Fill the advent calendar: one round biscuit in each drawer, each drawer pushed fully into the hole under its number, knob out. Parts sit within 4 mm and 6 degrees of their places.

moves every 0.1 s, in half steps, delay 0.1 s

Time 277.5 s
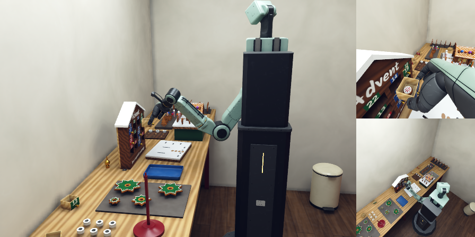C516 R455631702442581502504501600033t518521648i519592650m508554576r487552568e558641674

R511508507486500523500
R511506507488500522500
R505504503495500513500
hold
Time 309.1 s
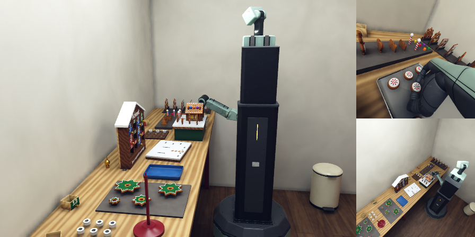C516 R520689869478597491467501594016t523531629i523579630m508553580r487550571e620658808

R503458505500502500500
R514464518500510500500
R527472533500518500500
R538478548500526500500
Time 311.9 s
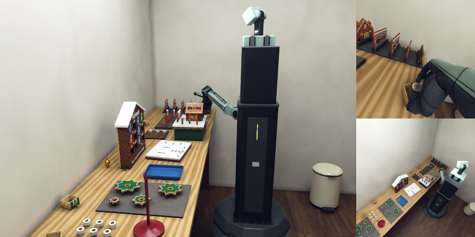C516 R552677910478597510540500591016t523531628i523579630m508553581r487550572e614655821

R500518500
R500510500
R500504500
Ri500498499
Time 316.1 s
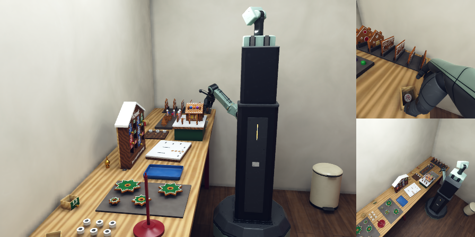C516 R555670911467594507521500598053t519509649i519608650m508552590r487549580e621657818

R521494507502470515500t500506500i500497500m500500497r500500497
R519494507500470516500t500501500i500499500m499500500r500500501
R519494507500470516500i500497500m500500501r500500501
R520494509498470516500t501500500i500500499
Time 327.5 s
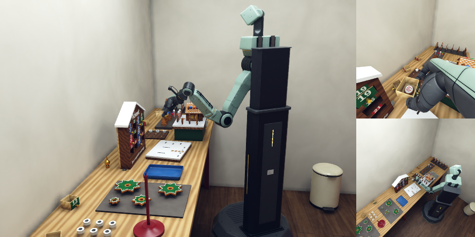C516 R472631739442581494490500600033t520520649i520592650m508554575r487552567e571643741

R479552433500512500500
R484556447498510500500
R484546463498508500500
R481534475498504500500
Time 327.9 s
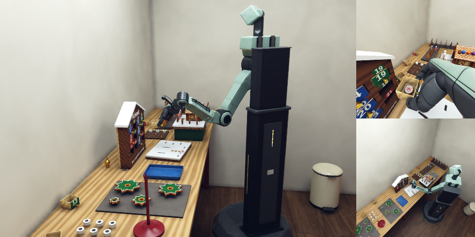C516 R467643724442581501502500600033t520520649i520592650m508554575r487552567e568638732

R474518489
R467506502
R469500507
R478498505
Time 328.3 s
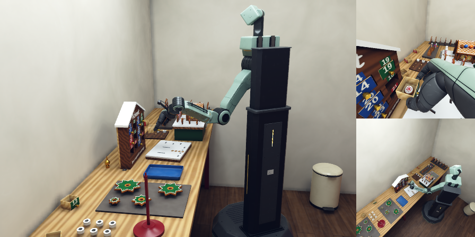C516 R461648721442582502504500600033t520520649i520592650m508554575r487552567e565635730

hold
hold
hold
R500498500500502500500
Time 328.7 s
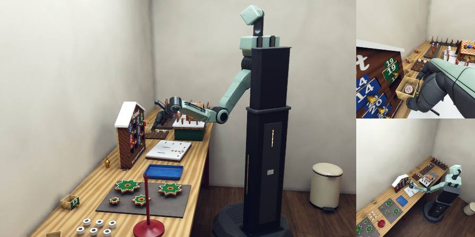C516 R458647721442582502504501600033t520520649i520592650m508554575r487552567e563634730

hold
R500500500
hold
hold
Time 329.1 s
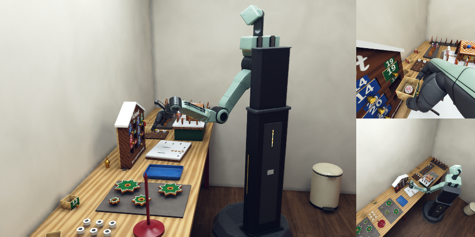C516 R458647721442582502505501600033t520520649i520592650m508554575r487552567e563633730

hold
R502498500
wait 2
R491506504501498506500
R482510506501496513500
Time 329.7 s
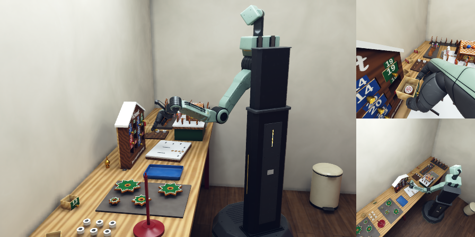C516 R458647721442581502504501600033t520520649i520592650m508554575r487552567e563633730

R484512506502498517500
R488510505502498517500
R493506502500498510500
R493500502499500504500
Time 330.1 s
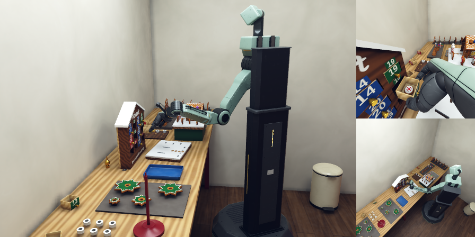C516 R454650722433574502502500600033t520520649i520592650m508554575r487552567e566636732

R495502503
R495504505
R495502505500500498500
R493498504499500496500
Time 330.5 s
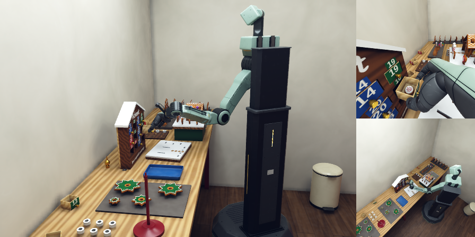C516 R453650723433574502502500600033t520520649i520592650m508554575r487552567e565636733

R487494501500502490500
R482492500499506485500
R476492496499512487500
R474494496498514491500
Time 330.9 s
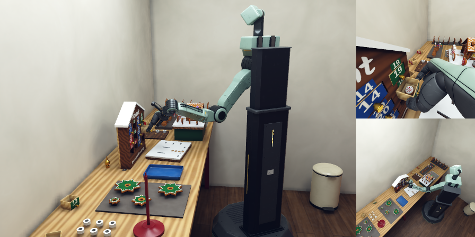C516 R450649723439579503506500600033t519520649i520591650m508554575r487552567e560632731

R474494498499512496500
R478496499500510500500
R488498499
hold
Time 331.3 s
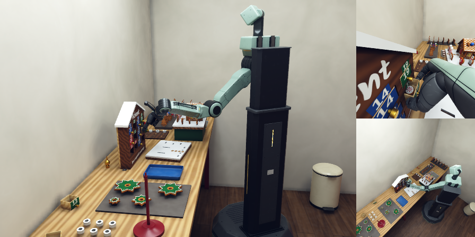C516 R445649723441580509515500599033t520520649i520592650m508554575r487552567e552622727

hold
Rt502515498i502486498
Rt500505500i500495500
Rt500499500i500501500
hold
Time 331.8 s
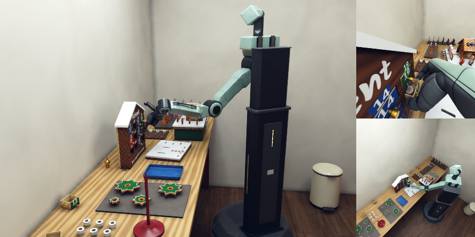C516 R445649723441580508515500599034t520520649i520592650m508554575r487552567e552621727

Rt500499500
Ri500501500
Rt500497500i500503500
Rt500495500i500506500m500499504r500498504
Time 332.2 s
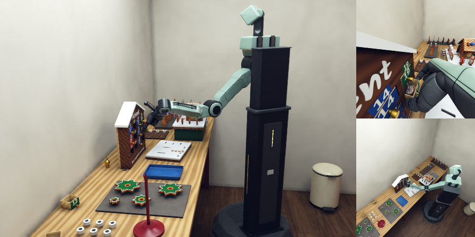C516 R445649723441580508514500599037t519518649i520594650m508554575r487552567e552621727

Ri500504500m500498508r500497507
Rt500498500m500499510r500497508
R502500500m500499508r500499507
R511500498m500500506r500500505
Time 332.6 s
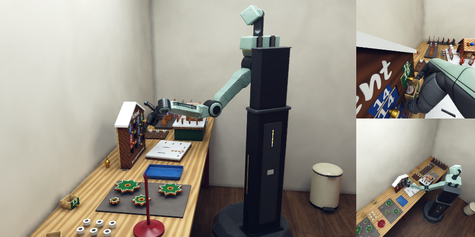C516 R445649723441580508514500599043t519514649i520599650m508552584r487549575e552621727

R521498497498500500500r500500504
R529494493492494498500
R530490487486488499500m500500501
R518492478488492499500
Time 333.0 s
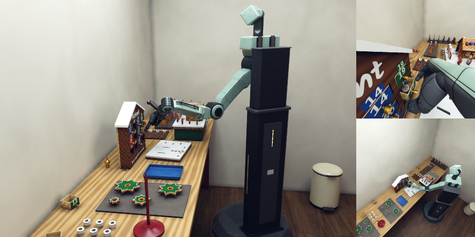C516 R449648721441581503511505599043t519514649i520599650m508552589r487549579e555625728

R501496469496498499500
R489500470
R481500477
R478500490
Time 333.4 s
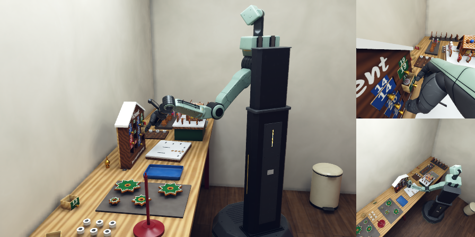C516 R449647715442581499509508599043t519514649i520599650m508552589r487549580e555625727

R478498499
R477500503
R477498501
R483500502
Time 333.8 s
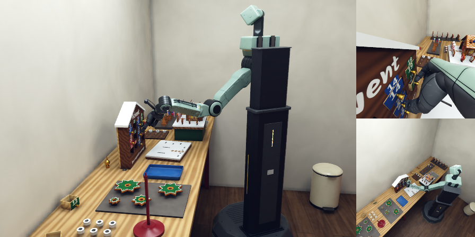C516 R444647715442581499509508599043t519514649i520599650m508552589r487549580e551620725

R487498501
hold
R498500501
Ri501499500
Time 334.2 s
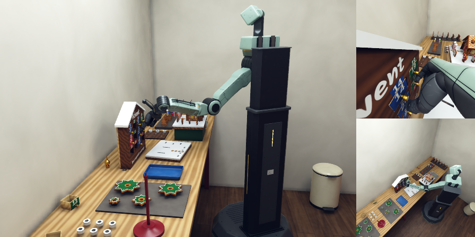C516 R442647715442581499509508599043t519514649i519599650m508552589r487549580e549617725

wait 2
R506500499
R517500496
R534502494
R547500493500498500500t500502500i500498500
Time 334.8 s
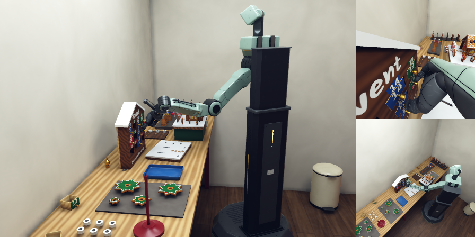C516 R445647714442581499509508599042t519514649i520598650m508552589r487549580e551619725

R543508502500494498500t500505500i500494500
R531518516501486496500t500508500i500491500
R522532528501478494500t500510500i500490500
R520540538501474494500t500511500i500490500
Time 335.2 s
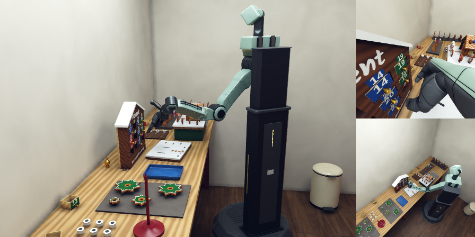C516 R453650716444582494501508600033t519519649i520591650m508552589r487549580e558628728

R521542542503470495500t500510500i501489500
R523542541503470495500t500510500i501490500
R522536536503474495500t500509500i500496500
R520530530503478495500t500504500i500496500
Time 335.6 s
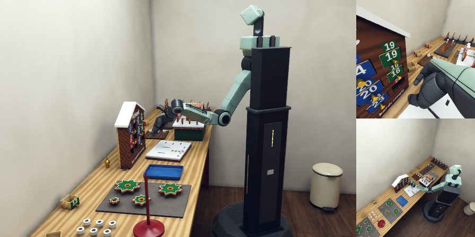C516 R458659724450585484479506598014t519532649i521579650m508552589r487549580e568640738

R514522520503484497500t500501499i500499500
R508514510500490498500t501506498i501491498m500500499r500500498
R503506505500496500500t500501500i499500500m500501500r500499500
Rt500506499i500495499m500500499r500500499
